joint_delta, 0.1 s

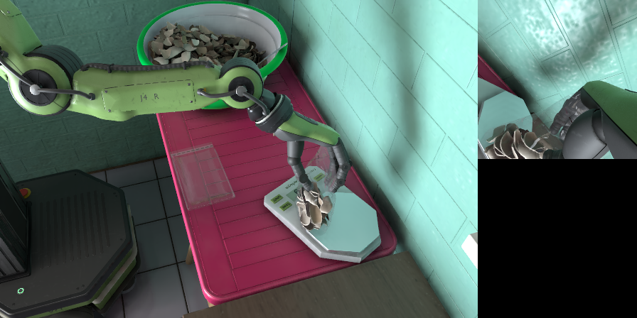R joints 30 28 61 -48 -6, 629 -499 860, 2 -48 -87, 99 -12 9, 22, tips 16 29 124, 21 65 125, 4 66 124, -13 62 122. Torso joints 743. Camera 365 -930 1460, 18 64 -74, 96 -29 -1

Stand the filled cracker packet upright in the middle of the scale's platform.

R578480369572443485t500505499i500497499m500499500r500500500
